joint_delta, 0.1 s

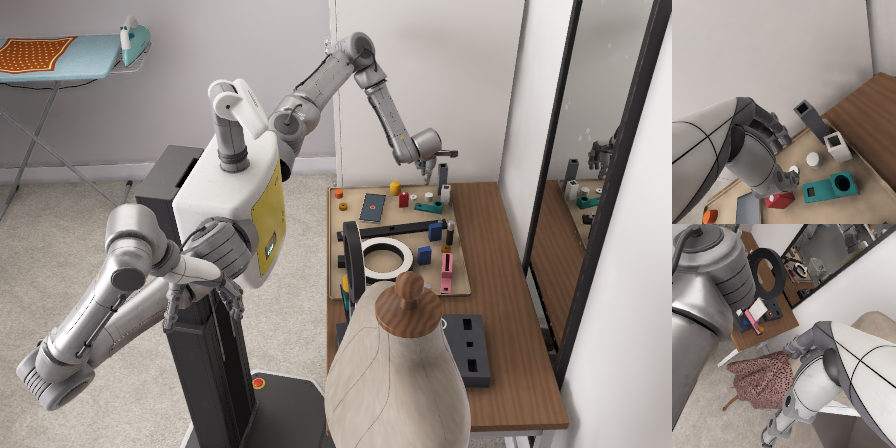R joints 124 147 -66 125 -47 113 158, 129 -425 571, -3 -23 -97, 76 63 -17, 104, tips 9 -10 133, 25 112 135, 7 113 135, -11 113 131. L joints 71 93 -120 112 53 -68 152, 429 657 121, 0 0 -100, 17 -99 0, 37, tips 14 -24 134, 26 -77 135, 6 -77 136, -11 -43 72. Torso joints 796. Base. Camera 588 -1190 1515, -19 73 -65, 98 22 -4

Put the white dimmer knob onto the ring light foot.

R500500500500499500500500t500500500i500500500m500500500r500500500 L454466499442501542524500t500500500i500500500m500501499r500501500 B500500500
